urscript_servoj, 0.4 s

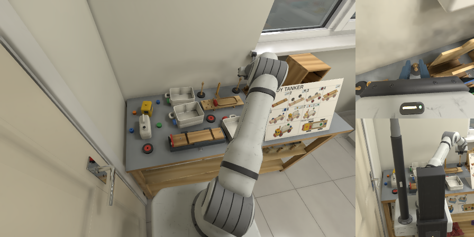R joints 33 60 60 37 23 130, 799 -412 905, 66 -14 -74, -21 -98 1, 22. Torso joints 491. Base. Head -8 51. Camera -1 139 1517, 63 -9 -78, -14 -99 0
servoj([0.5701, 1.0527, 1.0539, 0.6416, 0.4015, 2.2616])
rq_move(204)
set_torso([0.491])
set_base([0.000, 0.000, 0.0000])
set_head([-0.1424, 0.8872])

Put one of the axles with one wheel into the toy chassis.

servoj([0.5676, 1.0912, 1.0156, 0.6377, 0.4026, 2.2689])
rq_move(213)
